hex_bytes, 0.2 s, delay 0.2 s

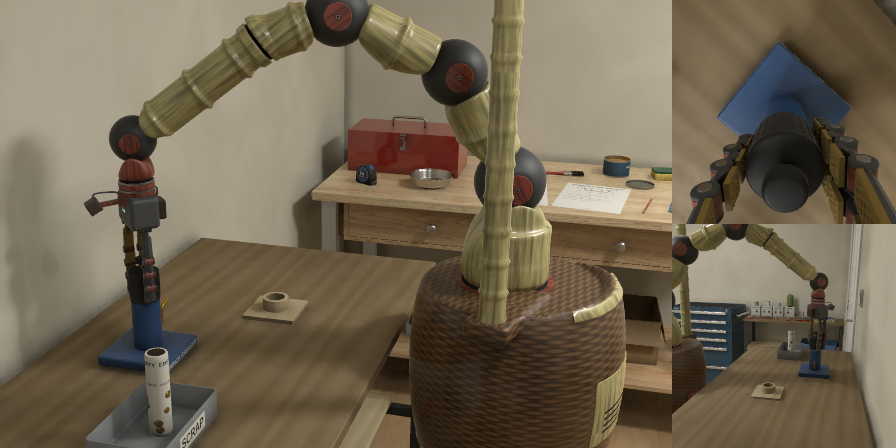R -353 635 1556, 0 100 1, -47 -1 88, 54. Camera 1628, 0 31 95, 100 0 0

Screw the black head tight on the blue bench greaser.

7FD7FE8027FF8007ED7FB
